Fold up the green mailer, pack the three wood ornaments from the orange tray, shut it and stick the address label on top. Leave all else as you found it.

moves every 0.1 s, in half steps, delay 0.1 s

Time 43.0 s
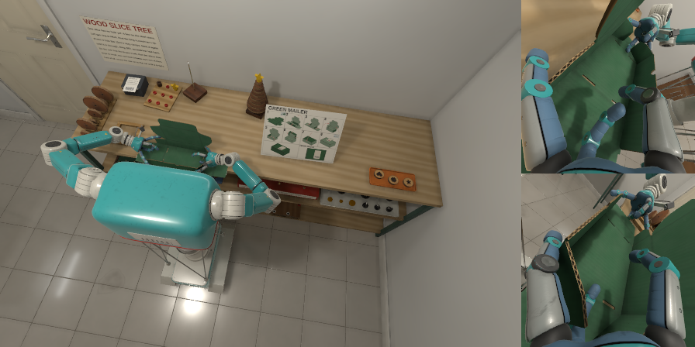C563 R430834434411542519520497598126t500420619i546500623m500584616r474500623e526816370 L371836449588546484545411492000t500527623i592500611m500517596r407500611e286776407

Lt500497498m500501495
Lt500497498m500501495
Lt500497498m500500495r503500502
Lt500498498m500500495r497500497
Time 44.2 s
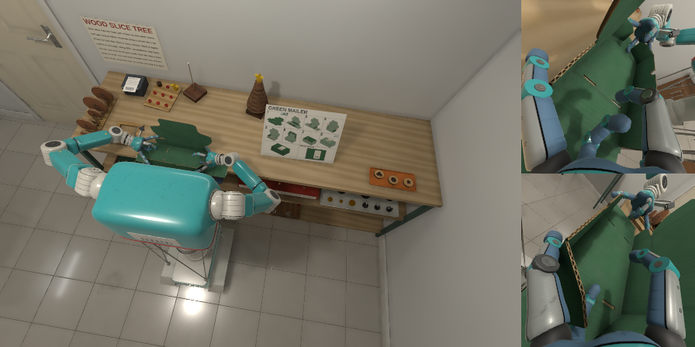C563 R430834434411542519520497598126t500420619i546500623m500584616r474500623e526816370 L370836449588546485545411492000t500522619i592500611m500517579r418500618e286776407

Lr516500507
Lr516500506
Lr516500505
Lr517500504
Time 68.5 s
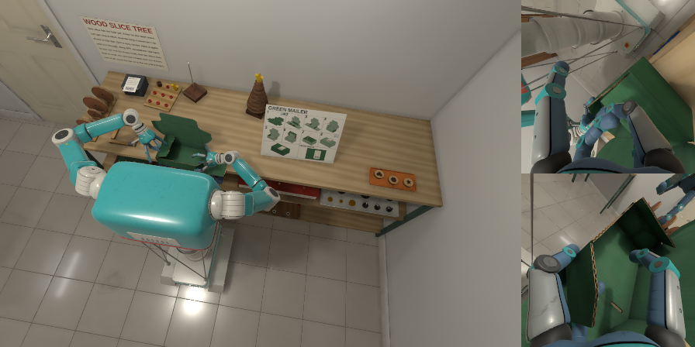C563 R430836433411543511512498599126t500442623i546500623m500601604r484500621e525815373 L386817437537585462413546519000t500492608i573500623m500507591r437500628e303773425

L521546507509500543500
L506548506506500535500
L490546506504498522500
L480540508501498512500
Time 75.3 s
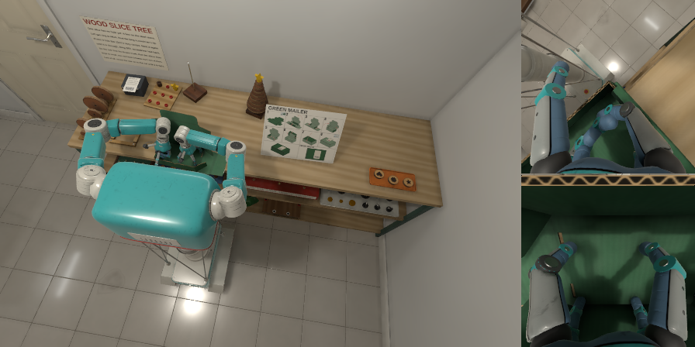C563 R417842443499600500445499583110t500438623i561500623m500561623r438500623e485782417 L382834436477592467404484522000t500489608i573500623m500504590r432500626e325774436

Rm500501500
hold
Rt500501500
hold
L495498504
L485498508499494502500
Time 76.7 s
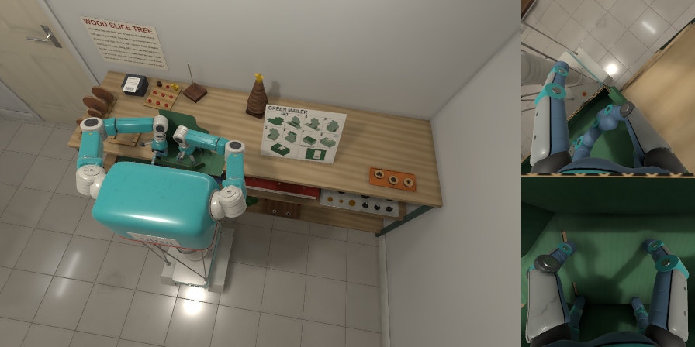C563 R416842443500600501445499583112t500437623i566500622m500562623r437500623e484782417 L378831437475591467404481522000t500489608i573500623m500504590r434500626e322772436

Rt500512502i481500503m500482502r516500502
Rt500511502i483500503m500485502r515500502 L486500506
Rt500509501i486500502m500488502r512500502 L482502504507494504500
Rt500505500i490500501m500493501r509500501 L477504506513496505500
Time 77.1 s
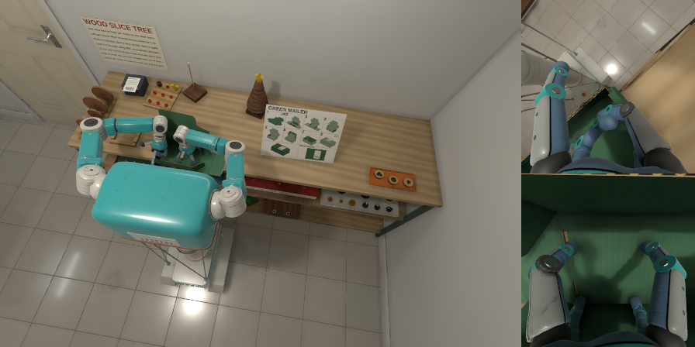C563 R417842443499600500445499583103t500441623i561500624m500557624r441500623e484782417 L377831438475591467404481522000t500489608i573500623m500504590r434500626e321771436

Rt500502501i494500501m500497501r505500501 L472508506515496506500
R511534497t500498500i497500500m500500501r501500500 L475512505513496505500t500485479
Ri498500500m500502500r498500501 L479516505512498504500
Rt500495500i500500501m500502500 L484522505511498501500
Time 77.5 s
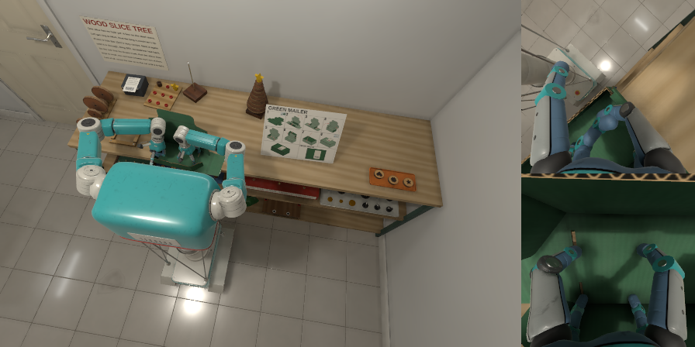C563 R416842443499600500445499583097t500446623i558500624m500557624r444500623e484782417 L375832438473594477405478521000t500488608i573500623m500504590r434500626e319771435

Rt500494500i501500500r497500501 L487528507508496502500m500506500
Rr496500500 L490532506t500486479
Rm500503499 Lm500506500
Rt500493500i502500500
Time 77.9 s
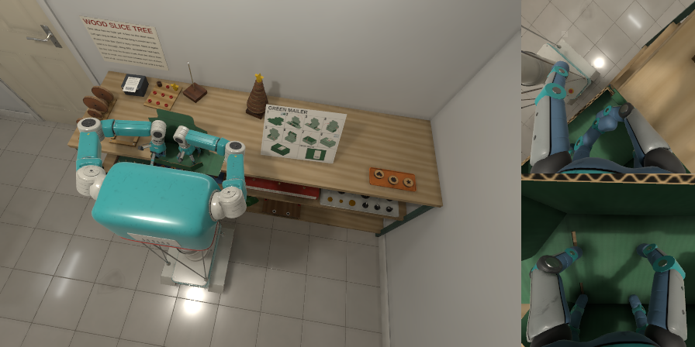C563 R416842443499600501445499583098t500446623i558500623m500557624r444500623e484782417 L375833438471594482405475519000t500487608i573500623m500503590r436500627e320771435

hold
Rm500502500 Lm500506499
Rr495500501
hold
L485526503
L486530504
L486534504
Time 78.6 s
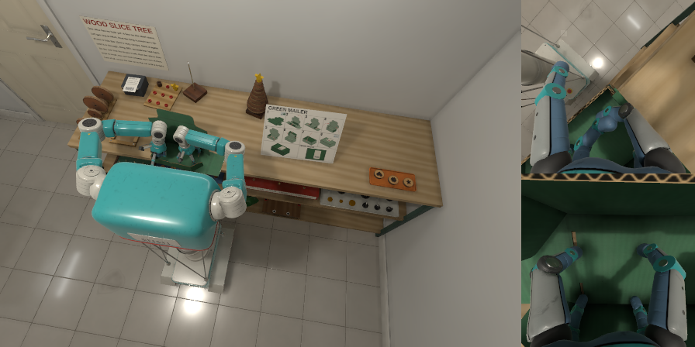C563 R416842443499600500445499583101t500446623i558500623m500561623r444500623e484782417 L376834438471594483405474519000t500487607i573500623m500503589r435500627e321771435

hold
Rr495500500 L485528503
hold
hold
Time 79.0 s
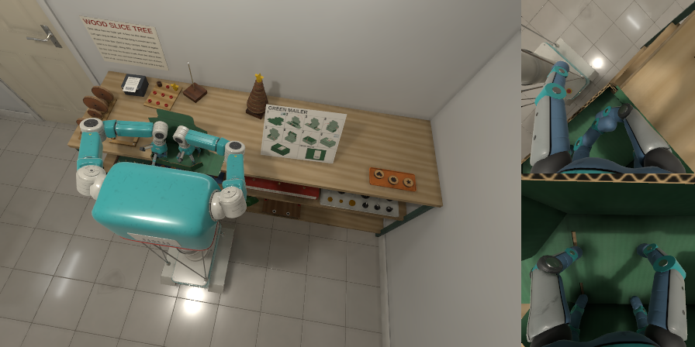C563 R416842443499600500445499584101t500446623i558500623m500561623r444500623e484782417 L376835438470594483405474519000t500487608i573500623m500502589r435500627e322772435

hold
L498500504500500500500
R514532499
L498502504
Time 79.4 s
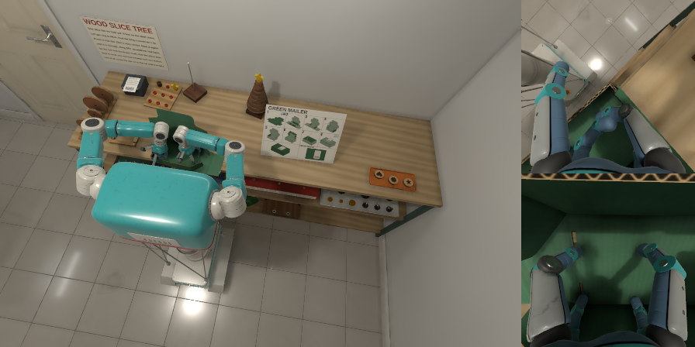C563 R416842443499600500445500584101t500446623i558500623m500561623r444500623e484782417 L376835439469594484406472519000t500487608i573500623m500503589r435500627e323772436

Lt500486479
hold
L497504501497500496500t500485478
L490514502496500495500
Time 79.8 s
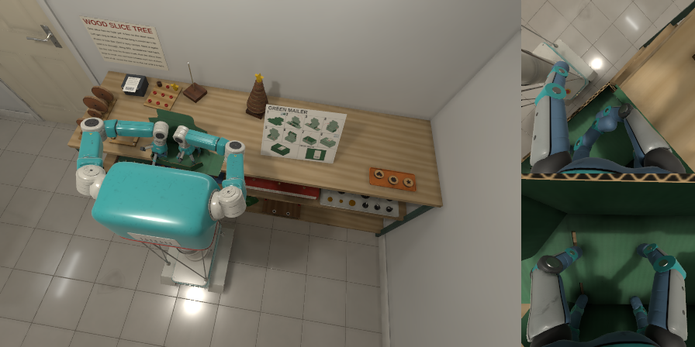C563 R416842443499600500445500584101t500446623i558500623m500561623r444500623e484782417 L376835439470594483406473519000t500487608i573500623m500503589r435500627e322772436

L484526501493500492500
L482528500
R514534499
L481526501
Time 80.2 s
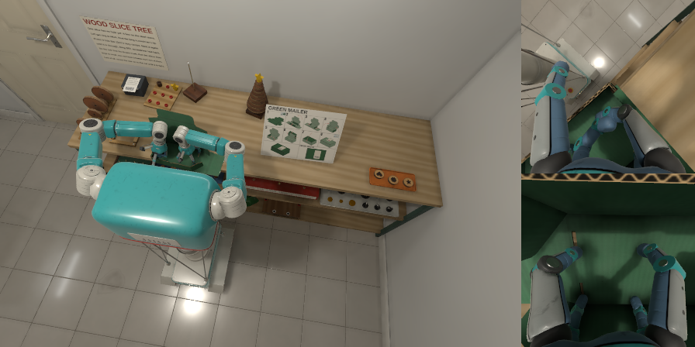C563 R416842443499600500445500583101t500446623i558500623m500561623r444500623e484782417 L376835439472594483405475520000t500486608i573500623m500502589r435500627e321772435

Lm500506499
hold
L484530501
L484534501
L484534501
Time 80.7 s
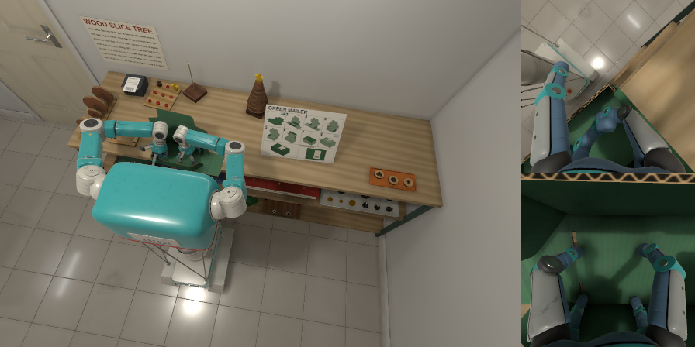C563 R416842443499600500445499583101t500446623i558500623m500561623r444500623e484782417 L376835439471594483405474520000t500486608i573500623m500501589r435500627e321772435

hold
hold
L485524503490500490500
L483514507487500486500
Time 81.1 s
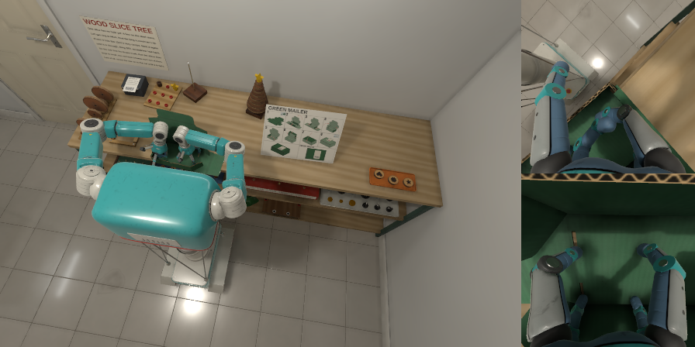C563 R416842443499600500445500584101t500446623i558500623m500561623r444500623e484782417 L376835438472594481405476521000t500486608i573500623m500501589r435500627e321772435

L481506510488500484500
L481498515489500487500
L482490517489500487500
L482486517490500488500
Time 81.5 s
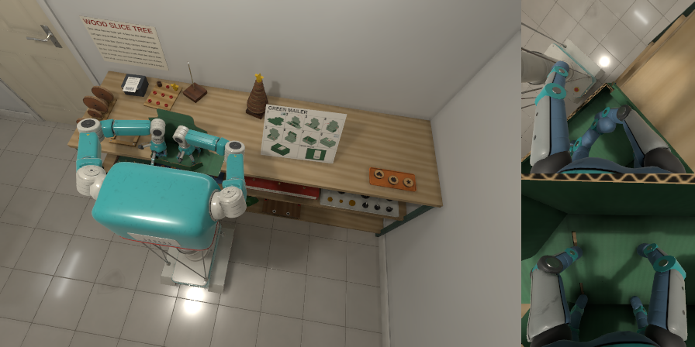C563 R416842443499600500445500584101t500446623i558500623m500561623r444500623e484782417 L376833440478595477404483522000t500485608i573500623m500501589r435500627e318771434

L486492513493500492500m500506499
L492500507t500486478
hold
Lt500485478
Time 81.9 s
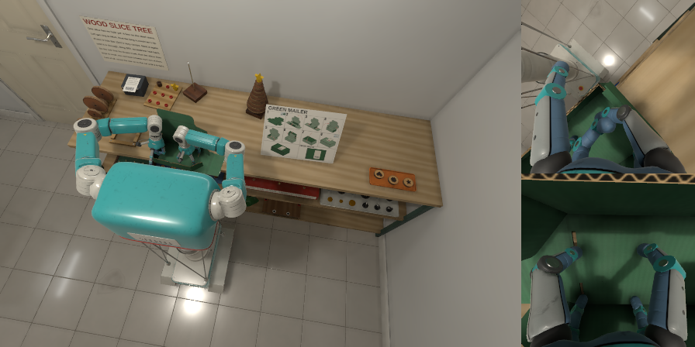C563 R416842443499600500445500584101t500446623i558500623m500561623r444500623e484782417 L375832440481595474404487523000t500485608i573500623m500501589r435500627e316771434

Lt500494490
Lt500496493
Lt500497494m500493509
Lt500496493
Lt500494492m500492509
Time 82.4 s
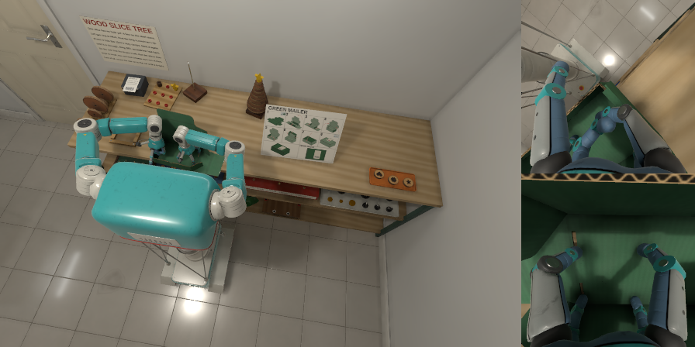C563 R416842443499600500445500584101t500446623i558500623m500561623r444500623e484782417 L375832440481595474404487523000t500485608i573500623m500499589r435500627e316771434

Lt500494492m500492509
Lt500494492m500492509
Lm500492509
Lt500496493m500492509
Lt500497495m500492509
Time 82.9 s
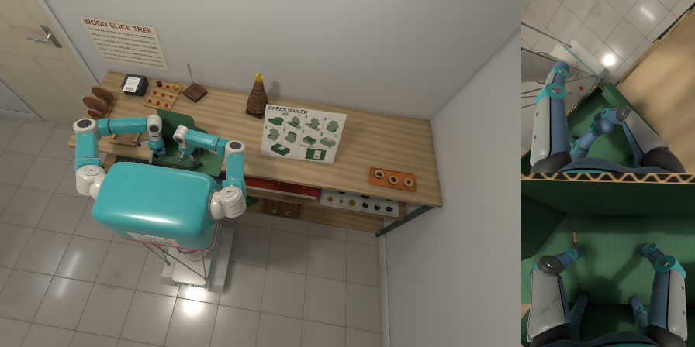C563 R416842443499600500445500584101t500446623i558500623m500561623r444500623e484782417 L375832440481595474404487523000t500484607i573500623m500496589r435500627e316771434

Lt500498496m500492509
Lt500500497m500492509
Lt500501498m500492509
Lt500493486m500492508
Lt500491483m500492508
Lt500489480m500492508
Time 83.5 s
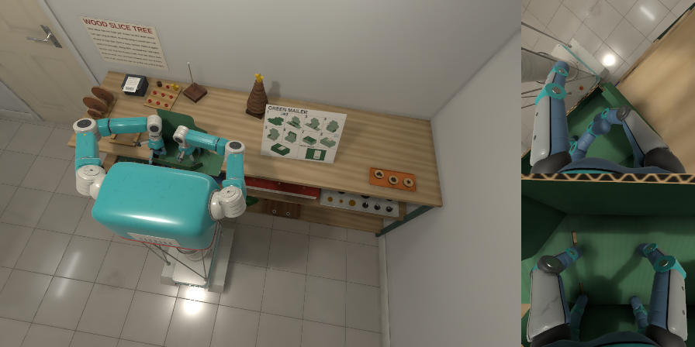C563 R416842443499600500445500584101t500446623i558500623m500561623r444500623e484782417 L374832440481595474404487523000t500483605i573500623m500493590r435500627e316771433

Lt500488478m500492508
Lt500487475m500492508
Lt500487473m500492508
Lt500491479m500493507
Lt500495486m500494507
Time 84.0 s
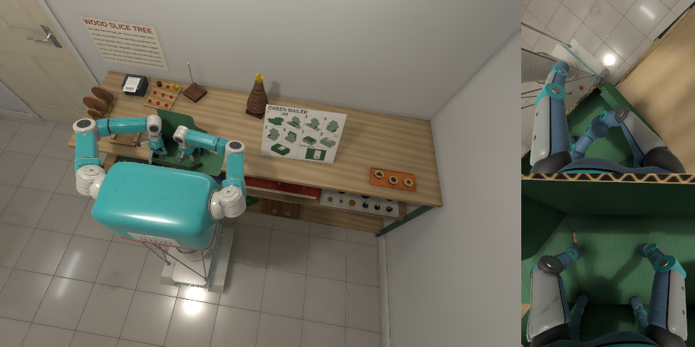C563 R416842443499600500445500584101t500446623i558500623m500561623r444500623e484782417 L374832441482595474404488524000t500481602i573500623m500489588r435500627e316771433

Lt500496488m500495507
Lt500496488m500495507
Lt500495487
Lt500494485
Lt500493482m500495506
L496500503497498501500t500491480
L496500503492498502500t500491478m500496506
L496500503486496504500t500493483
L496502503486496506500t500495486m500497506
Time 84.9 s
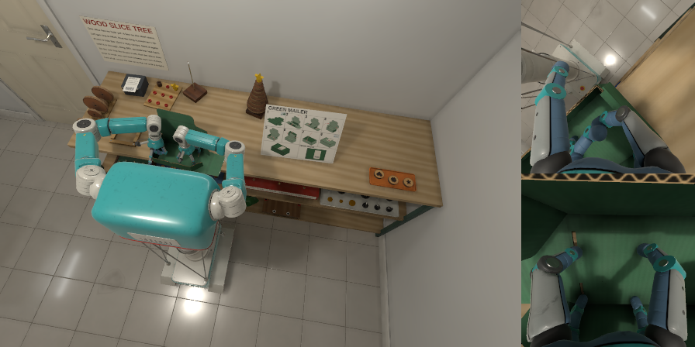C563 R416842443499600500445500584101t500446623i558500623m500561623r444500623e484782417 L374832441481594471404488524000t500481601i573500623m500487586r434500626e317771434

L496502503488496505500t500496487m500497506
hold
Lm500497506
L501500503500500500500t500495487
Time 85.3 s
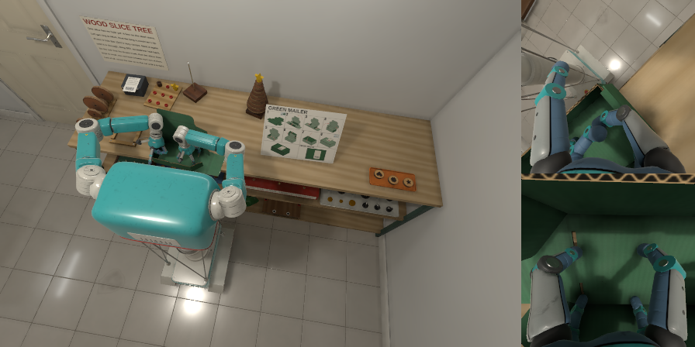C563 R416842443499600500445500584101t500446623i558500623m500561623r444500623e484782417 L374832440480592466404488524000t500482600i573500623m500487585r433500626e318771434

hold
Lt500493484m500497506
Lt500491482
Lt500491481m500497506
L499498502499498502500
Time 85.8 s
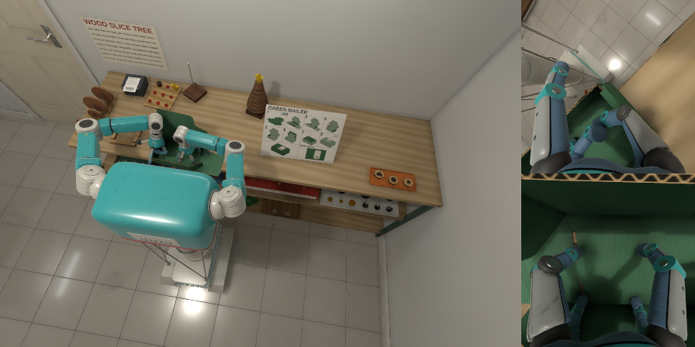C563 R416842443499600500445500584101t500446623i558500623m500561623r444500623e484782417 L374832441480592466404489524000t500481600i573500623m500486585r434500626e318771434

L497498501497496505500m500498506
L495498502497496505500t500492482m500498505
L492498502497496505500
L489496503
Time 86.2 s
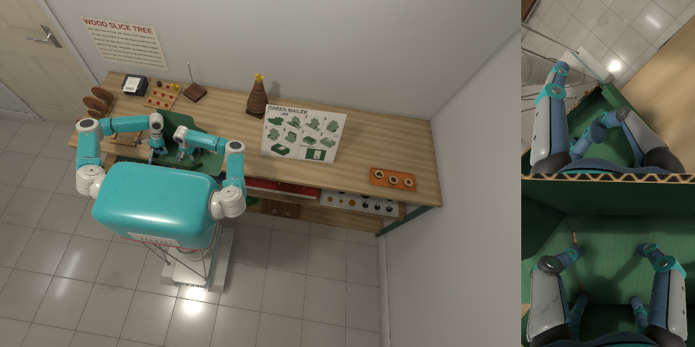C563 R416842443499600500445500584101t500446623i559500623m500561623r444500623e484782417 L374831440479591465404487523000t500480599i573500623m500486584r433500626e318771434

L489496503m500499505
L488496505
L488496505
hold
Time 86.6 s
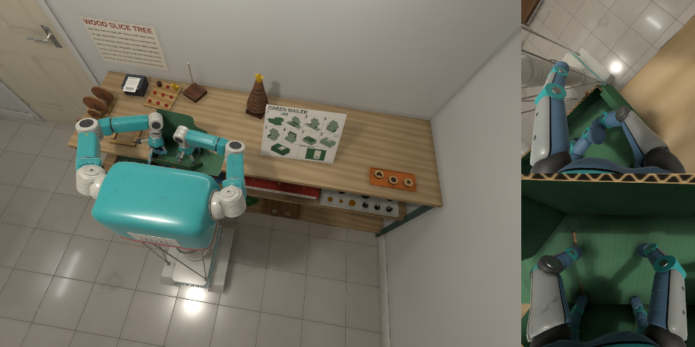C563 R416842443499600500445500583101t500446623i559500623m500561623r444500623e484782417 L374831440479591464404488525000t500480599i573500623m500486583r432500626e318771434

hold
L489502503508494502500
L488506501513494500500
L488510498515494501500
L489512499514494503500
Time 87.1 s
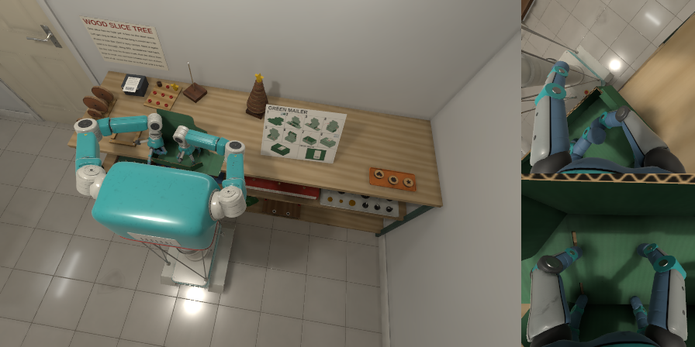C563 R416842443499600500445500583101t500446623i559500623m500561623r444500623e484782417 L374832440481593469404489525000t500480599i573500623m500485583r432500626e316771433

L488514498512494502500m500499505
L488518498511494501500r501500500
L488520498511494501500m500500504r501500500
L487522500508496502500
